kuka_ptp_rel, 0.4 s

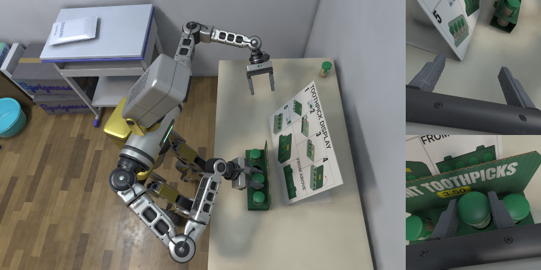R joints 74 26 -80 121 -148 82 71, 471 8 117, 71 28 -64, 36 -93 0, 44. L joints 93 107 -98 103 -39 64 -76, 359 406 132, 44 -69 -58, -84 -54 0, 81. Torso joints 327. Base. Camera 516 -357 1172, -27 39 -88, 91 39 -11

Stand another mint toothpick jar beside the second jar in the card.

R: PTP_REL {A1 -3.81, A2 0.25, A3 -2.74, A4 -1.17, A5 -5.28, A6 -2.70, A7 0.97}
R: GRIP(33.9)
